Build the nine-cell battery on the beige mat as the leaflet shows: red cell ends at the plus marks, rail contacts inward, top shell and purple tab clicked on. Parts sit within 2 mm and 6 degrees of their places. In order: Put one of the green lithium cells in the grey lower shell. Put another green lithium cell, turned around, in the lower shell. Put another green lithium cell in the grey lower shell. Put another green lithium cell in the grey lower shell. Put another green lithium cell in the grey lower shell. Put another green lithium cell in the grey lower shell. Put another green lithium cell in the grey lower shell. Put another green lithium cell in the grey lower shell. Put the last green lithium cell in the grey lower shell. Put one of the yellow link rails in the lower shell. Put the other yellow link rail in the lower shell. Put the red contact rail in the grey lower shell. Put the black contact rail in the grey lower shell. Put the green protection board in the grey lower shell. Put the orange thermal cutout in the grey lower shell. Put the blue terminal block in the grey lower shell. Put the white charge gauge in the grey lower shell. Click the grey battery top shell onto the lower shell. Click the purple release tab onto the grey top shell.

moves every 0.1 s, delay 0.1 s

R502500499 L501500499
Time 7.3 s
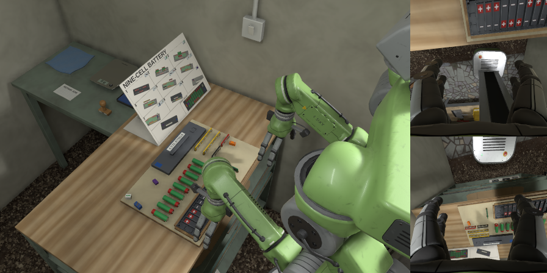C549 R555722437500600500437500422126t518426647i518574647m482574647r482426647e619687397 L504739375500600500563500578126t518574647i518426647m482426647r482574647e557693318

B502496502
B509487507
B518474514
B526462520
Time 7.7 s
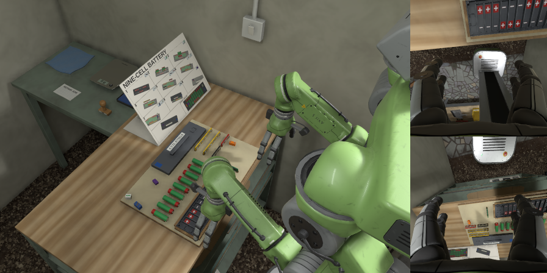C549 R554721441500600501439501421126t518426647i518574647m482574647r482426647e618687404 L504738378500600501561499579126t518574647i518426647m482426647r482574647e557693323

R502504507 B531454524
B534451526
B533453526
B529459523
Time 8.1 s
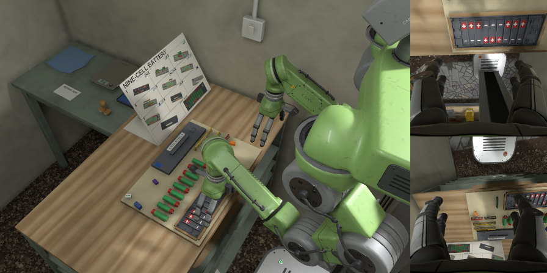C549 R549723465500600499445500417126t518426647i518574647m482574647r482426647e615687429 L503739398500600499555500583126t518574647i518426647m482426647r482574647e561693344

L502501493 B522468518
B514480511
hold
hold
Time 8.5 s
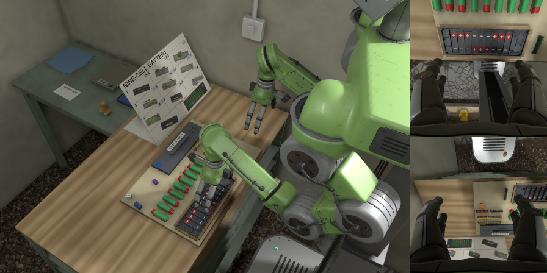C549 R546722474500600499448500415126t518426647i518574647m482574647r482426647e614687441 L503739405500600500552500585126t518574647i518426647m482426647r482574647e563693354

hold
hold
hold
R501503503
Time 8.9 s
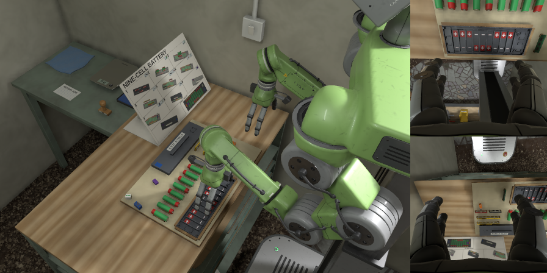C549 R546722471500600500448500415126t518426647i518574647m482574647r482426647e614687440 L503738403500600500552500585126t518574647i518426647m482426647r482574647e562693354

hold
hold
hold
hold
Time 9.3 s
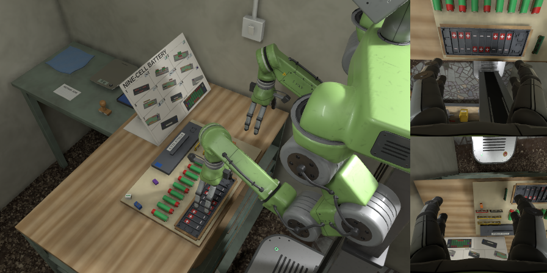C549 R546722473500600500448500415126t518426647i518574647m482574647r482426647e614687441 L503739405500600500552500585126t518574647i518426647m482426647r482574647e562693354

R498497501501500501500 L500501498500499500500t500499500i500501500m500501500r500499500
R490494506502500502500 L498501499499497501500t500493500i500507500m500507500r500493500
R476486516503500506500 L493502499498492501500t500488500i500512500m500512500r500488500
R462477525505500509500 L489504498497488502500t500489500i500512500m500512500r500488500
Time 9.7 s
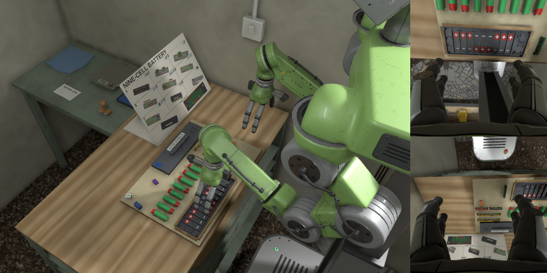C549 R541719476497600502448500415126t518426647i518574647m482574647r482426647e609687443 L501739404499600499548501588119t518567647i518433647m482433647r482567647e561693355

R450466533508500513500 L483505497497484503500t500491500i500511500m500511500r500489500
R442458538510500516500 L480506497496480504500t500494500i500511500m500511500r500489500
R441454538511500518500 L478507496496478505500t500495500i500511500m500511500r500489500
R444453536512500519500e450496527 L478508495496477506500t500495500i500511500m500511500r500489500
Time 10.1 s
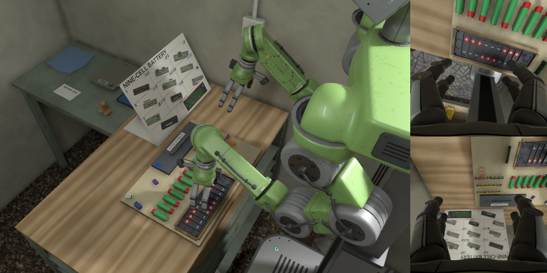C549 R517703491477596514448500415126t518426647i518574647m482574647r482426647e590687452 L492741403496600492522508597095t518557647i518447647m482447647r482553647e556695359

R451454533512500519500 L478509495496477506500t500493500i500504500m500504500r500496500
R457454529512500519500 L478509496496477507500t500492500i500504500m500504500r500496500
R463454526512500520500 L478508496496478508500t500499500
R468456522512500520500 L478509496497478508500t500496500i500514499m500514499r500486499
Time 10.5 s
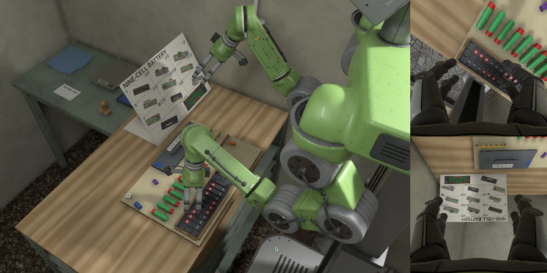C549 R496684504454584528448500415126t518426647i518574647m482574647r482426647e576685460 L482744401491598484488515598081t518550647i518453647m482453647r482547647e550699363

R475458518512500519500 L478511496497478508500t500501500i500501500m500501500r500499500
R480459515512500519500 L477511496497478508500t500497500i500502500m500502500r500498500
R486460511511500519500 L477511495498478509500t500497500i500494500m500494500r500506500
R492461507511500519500 L478511495498478510500
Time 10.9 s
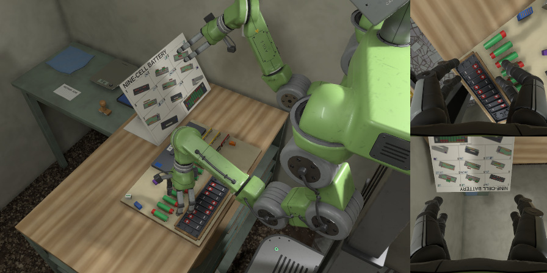C549 R486666512435564540448500415126t518426647i518574647m482574647r482426647e571687463 L471749400486596476455515588076t518548647i518456647m482456647r482544647e544702368

R499461503512500519500 L478512496498479510500
R505463499512500519500 L478513496499479510500
R510465496511500518500 L478513496499479511500
R514467493510500517500 L480513496499480511500
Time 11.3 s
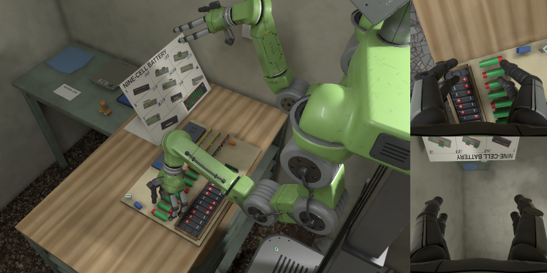C549 R486650513421538548448500415126t518426647i518574647m482574647r482426647e573692462 L461754398482593469428509569077t518546647i518454646m482454646r482546646e538705372

R516472492509500515500 L482511497500484510500
R515479492507500512500 L486509497500487508500
R511486493505500508500 L492506498500492505500
R507493495503500504500 L497503499500496503500
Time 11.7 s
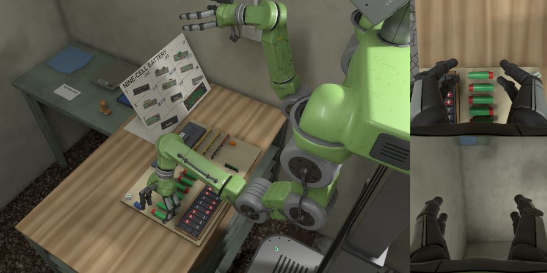C549 R491639510416519551448500415126t518426647i518574647m482574647r482426647e577696460 L455758397478591464415501553077t518546647i518454646m482454646r482546646e534706374

R504498498 L500502499
hold
hold
hold
hold
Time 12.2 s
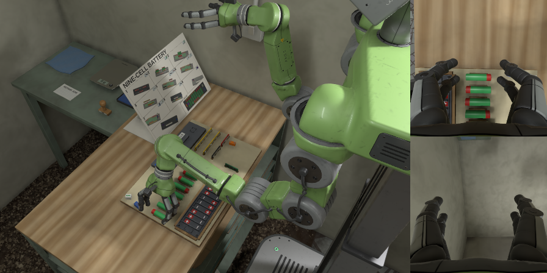C549 R492639510416518552448500415126t518426647i518574647m482574647r482426647e577696460 L454758397478591464415500552077t518546647i518454646m482454646r482546646e534706374

hold
R503501498 L503500498
hold
R503500498
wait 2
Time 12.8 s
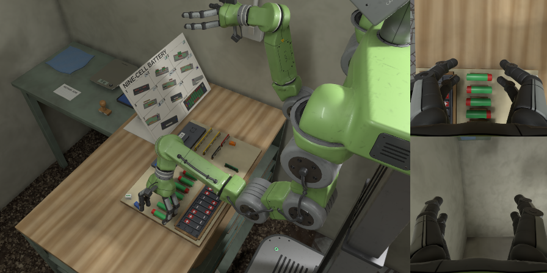C549 R492639509416518552448500415126t518426647i518574647m482574647r482426647e577696459 L454758397478591464415500552077t518546647i518454646m482454646r482546646e534707374

hold
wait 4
L502504500
L501507501
L501511501
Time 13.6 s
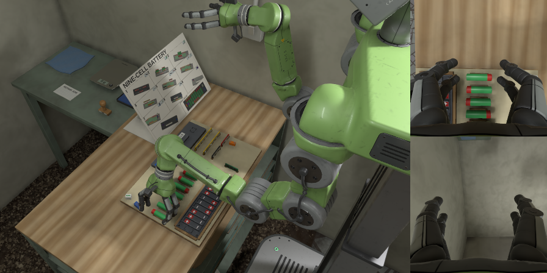C549 R492639509416518552448500415126t518426647i518574647m482574647r482426647e577696459 L455759397478591464415500552077t518546647i518454646m482454646r482546646e534707374

L501513500
L501512500
L501510500t500497500i500503500m500503500r500497500
L501507499t500495500i500505500m500505500r500495500
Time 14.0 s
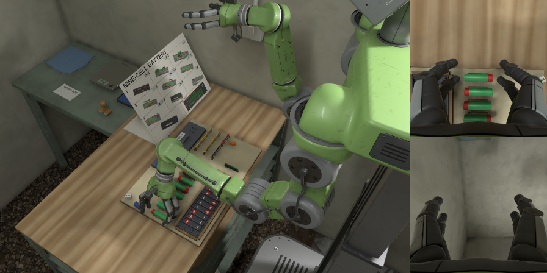C549 R492639509416518552448500415126t518426647i518574647m482574647r482426647e577696459 L454764398478591464415500552077t518546647i518454646m482454646r482546646e534708375

L502504498i500505500m500505500r500495500
Lt500496500i500505500m500505500r500495500
Lt500496500i500505500m500505500r500495500
Lt500499500i500501500m500501500r500499500
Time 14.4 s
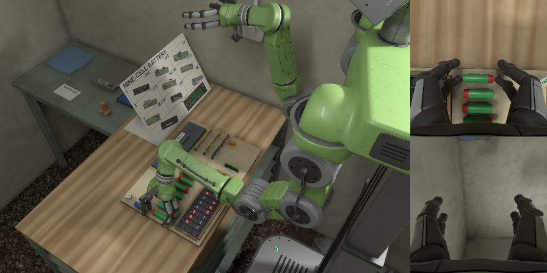C549 R492639509416518552448500415126t518426647i518574647m482574647r482426647e577696459 L454765398478590464415500552066t518541647i518459646m482459646r482541646e534708374

Lt500496499i500506499m500506499r500493499
Lt500491498i500513498m500514498r500486498
L502495499t500486497i500521496m500521496r500478496
L502488499i500516497m500519497r500481497
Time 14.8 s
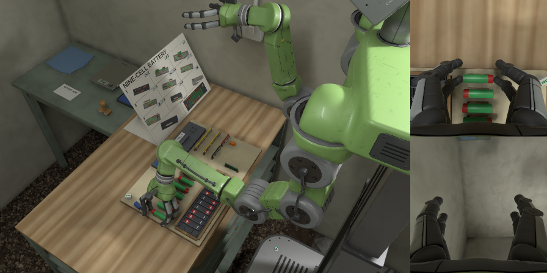C549 R492639509416518552448500415126t518426647i518574647m482574647r482426647e577696459 L454765397478591464415500552050t518534646i518468645m482462646r482538646e534708374

L505482499t500506502i500491502m500501501r500499501
L510480497t500510502i500485503
L521485493501500501500m500502501
L532491490502499502500r500497500
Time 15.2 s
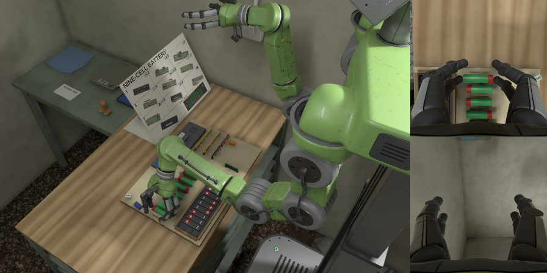C549 R492639509416518552448500415126t518426647i518574647m482574647r482426647e577696459 L457758397477591464415499553053t518535646i518466646m482461647r482539647e538707372

L542497487502499503500m500504499
L547500486501500503500r500496499
L545503486501500502500m500505499r500495499
L538505489501500502500
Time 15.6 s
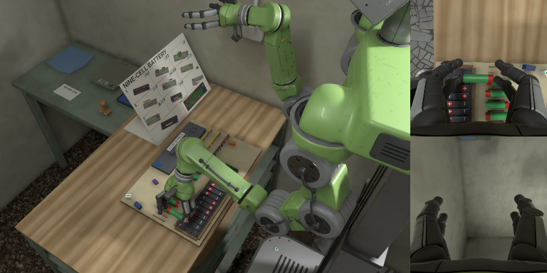C549 R492639509416518552448500415126t518426647i518574647m482574647r482426647e577696459 L474756392473590467415494553058t518537646i518463646m482461647r482539647e554709361

L526511493
L515515495r500495499
L507514498500499500500m500506499r500494499
L503510499
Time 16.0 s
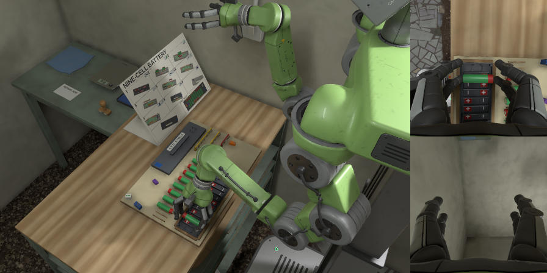C549 R492639509416518552448500415126t518426647i518574647m482574647r482426647e577696460 L483760389472590468415492552058t518537646i518463646m482461647r482539647e559710356

L502506499
Lm500507499r500493499
hold
hold
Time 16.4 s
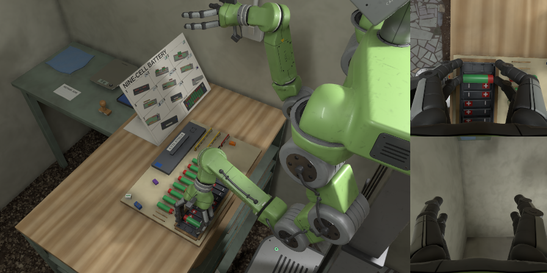C549 R492639509416518552448500415126t518426647i518574647m482574647r482426647e577696459 L483762389472590468415492552058t518537646i518463646m482461646r482539646e560711356

Lm500508499
Lr500492499
L500502500
L500503500
L500503499m500509500r500492500
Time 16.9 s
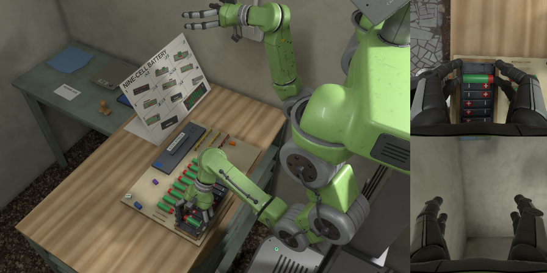C549 R492639509416518552448500415126t518426647i518574647m482574647r482426647e577696459 L483762390472590468415492552058t518537646i518463646m482461646r482538646e559711356

L502503499r500491500
L503503498
L504502498m500510499
L502502498499500498500r500490499
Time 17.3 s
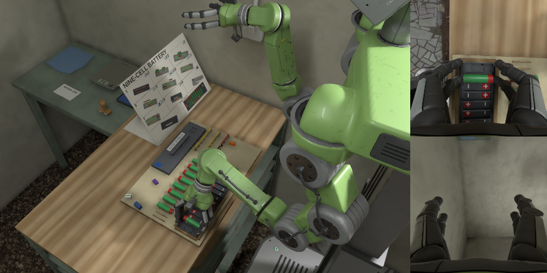C549 R492639509416518552448500415126t518426647i518574647m482574647r482426647e577696459 L483763389472590468415492552058t518537646i518463646m482462647r482538647e560711356

L501502500498500496500t500503500i500496500m500507499r500494499
L500502501498500496500t500507500i500493500m500502499r500498499
L499502501498500496500m500501499r500499499
Lm500500499r500499499
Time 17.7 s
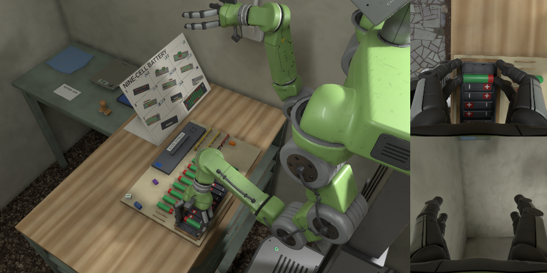C549 R492639509416518552448500415126t518426647i518574647m482574647r482426647e577696459 L483764389476591465415497552066t518541646i518459646m482461647r482539647e557711358

Lm500499500r500500499
L502500499500500500500m500499500r500501500
Lm500498500r500502500
Lm500497500r500503500
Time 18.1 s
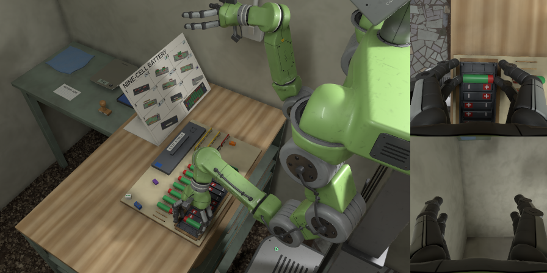C549 R492639509416518552448500415126t518426647i518574647m482574647r482426647e577696459 L483764390478591464415499552071t518544646i518457646m482460646r482540646e556710359

Lm500497500r500503500
L501497499m500497500
L501492500t500502500i500498500m500496500r500504500
L498488501t500503500i500497500
